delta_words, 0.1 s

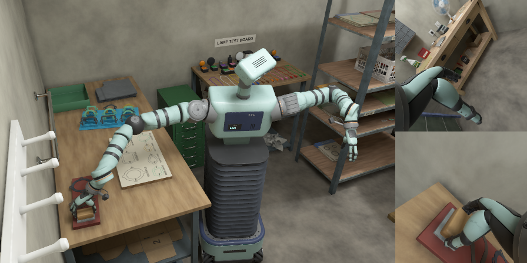R -466 1083 1025, 0 100 0, -95 0 -30, 62, tips 13 1 104, 18 76 105, 3 76 105. L 706 948 1284, 0 100 0, -8 0 100, 81, tips 13 10 103, 18 -89 104, 3 -89 105. Base. Camera 1126, 1 54 84, 100 -1 0

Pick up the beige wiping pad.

R down 1 tipaway 0 close 17t503545491i499472497m500486498 L right 0 B500500500
